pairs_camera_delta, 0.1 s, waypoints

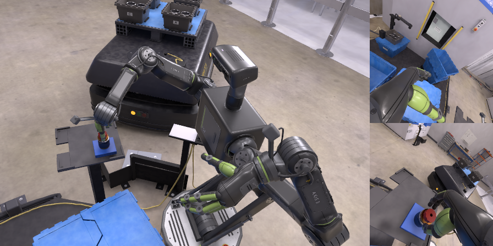R -347 44 1126, -10 74 66, -36 -65 67, 45, tips 15 17 124, 24 77 126, 6 77 125, -10 40 66, -21 39 59. L 24 126 613, -80 -7 59, 42 -77 49, 96, tips 15 12 123, 21 -106 124, 4 -106 125, -13 -107 122, -28 -104 102. Base. Camera 1840, 10 -74 -67

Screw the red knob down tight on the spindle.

R: position x=+2 y=+0 z=-2 rotation rx=+4.5 ry=-30.8 rz=-28.0 grip=+1 thumb thumb_x=+0 thumb_y=+0 thumb_z=+0 index index_x=+0 index_y=+0 index_z=+0 ring ring_x=+0 ring_y=+0 ring_z=+0 little little_x=+0 little_y=+0 little_z=+0 | L: position x=+0 y=-1 z=+1 rotation rx=-0.1 ry=+0.0 rz=+0.0 | base forward=+1 left=+0 turn_left=+0.0
